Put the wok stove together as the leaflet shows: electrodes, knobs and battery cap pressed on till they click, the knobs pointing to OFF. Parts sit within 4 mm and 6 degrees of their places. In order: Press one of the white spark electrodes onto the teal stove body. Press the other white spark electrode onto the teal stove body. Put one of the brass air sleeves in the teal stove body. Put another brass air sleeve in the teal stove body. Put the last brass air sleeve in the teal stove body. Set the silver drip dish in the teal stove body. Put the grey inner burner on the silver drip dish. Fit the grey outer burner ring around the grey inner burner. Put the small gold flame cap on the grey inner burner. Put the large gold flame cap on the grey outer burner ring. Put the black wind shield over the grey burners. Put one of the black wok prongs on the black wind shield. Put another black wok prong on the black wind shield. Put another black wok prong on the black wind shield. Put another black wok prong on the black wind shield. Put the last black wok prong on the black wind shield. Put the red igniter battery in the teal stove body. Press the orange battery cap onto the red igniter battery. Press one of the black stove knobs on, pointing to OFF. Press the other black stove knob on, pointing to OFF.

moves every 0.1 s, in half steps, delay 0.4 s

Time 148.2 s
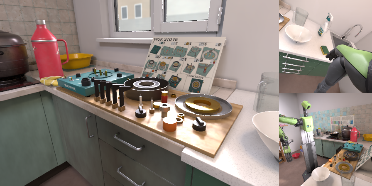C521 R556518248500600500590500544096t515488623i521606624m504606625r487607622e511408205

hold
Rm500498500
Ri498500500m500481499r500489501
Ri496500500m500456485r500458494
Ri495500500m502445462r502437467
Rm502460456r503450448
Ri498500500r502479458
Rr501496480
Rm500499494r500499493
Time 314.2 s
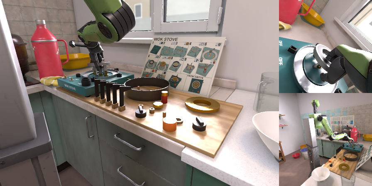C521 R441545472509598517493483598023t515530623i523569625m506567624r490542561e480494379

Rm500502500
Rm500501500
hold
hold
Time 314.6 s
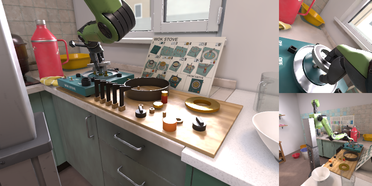C521 R441545472509598517493483598030t515524624i523570626m506570625r490541566e480494379

R498490501
R500480500499504498500t500496500i500505500m500504500
R506468492501504498500t500491500i500509500m500508500
R513464480504500499500
R531476454504494499500
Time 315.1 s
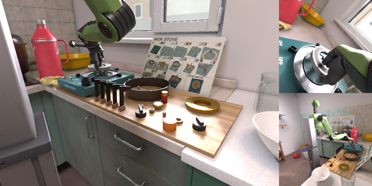C521 R441545472509598517493483598033t515523624i523570625m506571625r490541566e480494379

R547494433502490499500
R555514424498484501500
R554528426494482502500
R548536436490484503500
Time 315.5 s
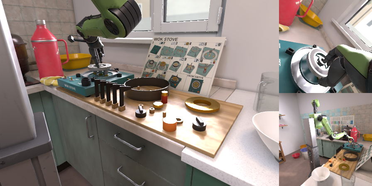C521 R443538469510598519493481598048t515515624i523579625m506578625r490541566e485491378

R543538446490486501500
R531528462492490500500
R520516476494494502500
R511508487
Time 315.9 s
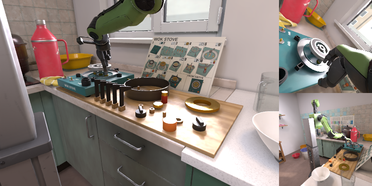C521 R455542454508598518482483597050t515514624i523579625m506579625r490541566e504476372

hold
hold
hold
R500494500
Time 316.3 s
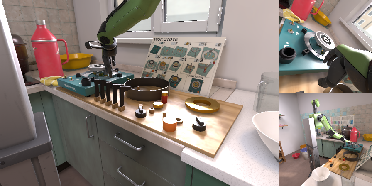C521 R461547446506599514476488596050t515514624i523579625m506579625r490541566e511468371

R500482500e500484500
R500466500e498468499
R500454500e500454500
R499448498e504448505
R499448498e504448505
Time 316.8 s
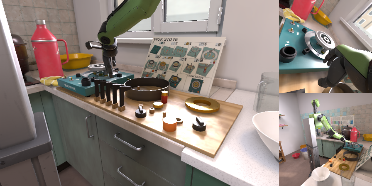C521 R461547446506599513476488596050t515514624i523579625m506579625r490541566e511467371

R500456500e500458500
R500470500e493476491
hold
hold
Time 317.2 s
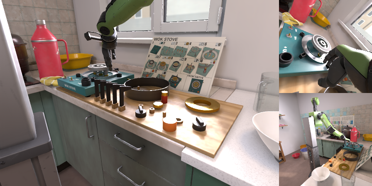C521 R461539446506599513476488596050t515514624i523579625m506579625r490541566e512457371

hold
hold
hold
R506504492498498501500
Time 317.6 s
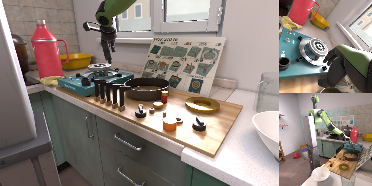C521 R461531446506599513476488596050t515514624i523579625m506579625r490541566e511451370

R515512481496494501500
R531524468492490500500
R545534454488486501500
R556540442487484504500
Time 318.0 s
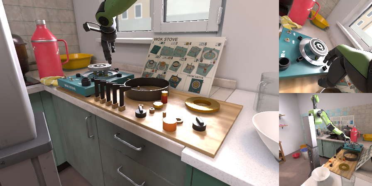C521 R461531446506599513476488596050t515514624i523579625m506579625r490541566e511451370

R561542435485482504500
R561538431485480504500
R562534426485482504500
R561530422487482504500
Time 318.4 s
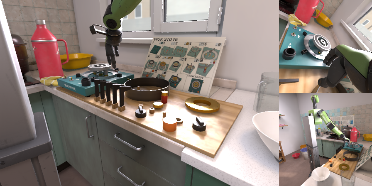C521 R467536439505600508469494595050t515514624i523579625m506579625r490541566e514445370

R561526420487484506500
R561524420491486505500
R564526424495488504500
R568530431501492502500
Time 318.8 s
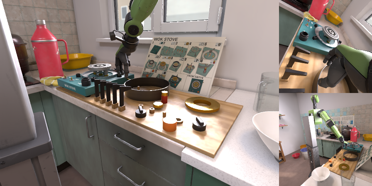C521 R480545424501600497456503590050t515514624i523579625m506579625r490541566e518439367

R572536440506496500500
R571540457510500497500
R564540476513504496500
R545532489511504495500
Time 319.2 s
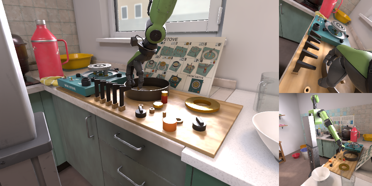C521 R494551407498600491446507584050t515514624i523579625m506579625r490541566e520437360

R526520497507502496500
R513508501
hold
hold
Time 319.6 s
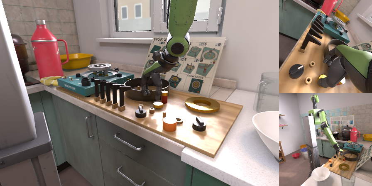C521 R509560397499600498446501584050t515514624i523579625m506579625r490541566e516446350

R500506500500504500500
R501510502500508500500
R501518504499512498500
R503524503499516498500t500505500i500496500m500496500
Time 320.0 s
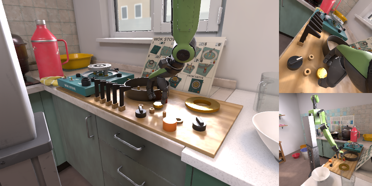C521 R513562397500600501446499584050t515514624i523579625m506579625r490541566e514450349

R502522499500514500500t500506500i500495500m500495500
R500514500500510500500t500506500i500495500m500495500
R500508500t500504500i500495500m500495500
Rt500504500i500495500m500495500
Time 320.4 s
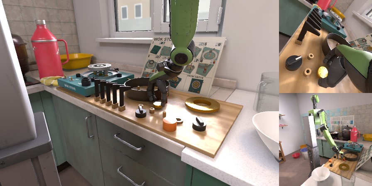C521 R513565397501600501452500588050t515514624i523579625m506579625r490541566e513452348

Rt500498500i500495500m500495500
Rt500498500i500498500m500501500
Rt501507499i500498499m500498499
Rt501514498i500495499m500495498r500500497
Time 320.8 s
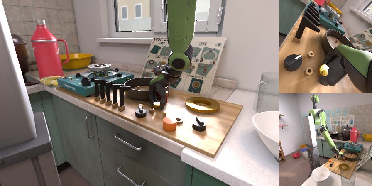C521 R514568397501600501458500591037t515521624i523573625m506572625r490541566e510456348

Rt501516497i499493498m500493498
R502498499t500511498i499494499m500494499r500500497
Rt500511498i499493499m500493499r500500497
hold
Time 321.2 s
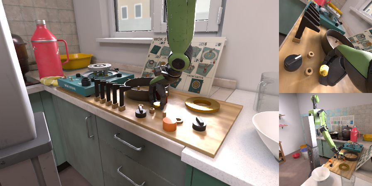C521 R514568397501600501458500591035t515521624i524570625m506571625r490541566e510456348

Rr500500497
hold
R498496499500498500500t501512498m499494498r500501497
R498490501500494500500
